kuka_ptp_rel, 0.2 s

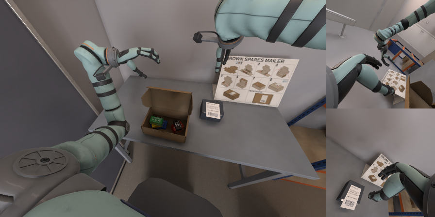R joints 117 34 -82 80 106 -106 114, 578 -12 354, 7 -7 -99, 98 -20 8, 49, tips 13 8 105, 18 70 105, 3 70 105. L joints 46 19 36 115 131 -129 25, 452 225 367, 31 -65 -70, -32 62 -72, 65, tips 12 0 105, 18 -78 105, 4 -78 105. Torso joints 264. Base. Head 22 43. Camera 124 33 569, 60 28 -75, 38 -93 -4

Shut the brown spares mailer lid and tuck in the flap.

R: PTP_REL {A1 -0.91, A2 3.01, A3 2.72, A4 5.24, A5 -4.24, A6 4.31, A7 -1.35}
R: GRIP(57.6)
R: SET_thumb({thumb_x 0.0, thumb_y -6.1, thumb_z 0.0})
R: SET_index({index_x 0.1, index_y 7.6, index_z 0.0})
R: SET_middle({middle_x 0.0, middle_y 6.9, middle_z 0.0})
L: PTP_REL {A1 -1.19, A2 3.24, A3 -0.85, A4 -3.31, A5 1.25, A6 -0.25, A7 1.09}
L: GRIP(73.5)
L: SET_thumb({thumb_x -0.1, thumb_y 5.9, thumb_z 0.0})
L: SET_index({index_x 0.0, index_y -6.5, index_z -0.1})
L: SET_middle({middle_x 0.0, middle_y -5.5, middle_z 0.0})
